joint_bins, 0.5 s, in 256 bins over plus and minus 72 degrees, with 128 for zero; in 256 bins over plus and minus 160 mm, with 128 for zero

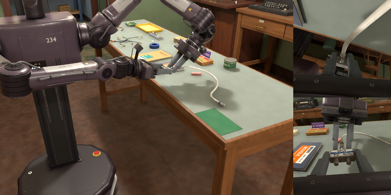R joints 83 -19 -97 82 -7 -8 -94, 274 450 880, -8 97 -23, 100 8 0, 54. L joints -4 133 -36 89 -81 85 -19, 271 491 876, -8 -68 -73, 98 8 -19, 23. Torso joints 508. Camera 1216 -47 1312, -81 35 -47, 41 91 -2

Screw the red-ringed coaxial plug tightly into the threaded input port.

128 128 128 128 128 128 128 103 88 151 122 126 167 156 153 52 128
